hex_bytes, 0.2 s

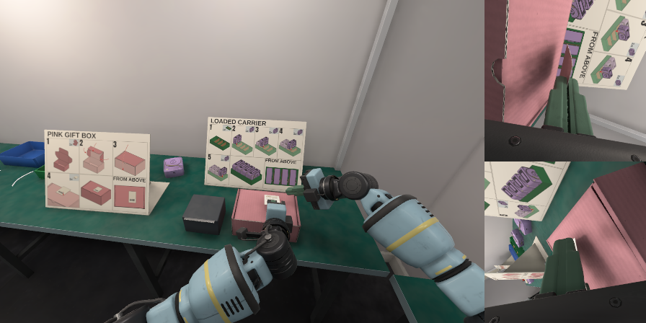R 160 434 479, -62 57 54, 43 82 -38, 0. L 98 446 430, 12 28 95, 5 -96 28, 0. Base. Camera 568, 0 55 83, 100 0 0

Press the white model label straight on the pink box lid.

7437A18E8800800800FFF7F877483E7FF7E67FCFFE800800800
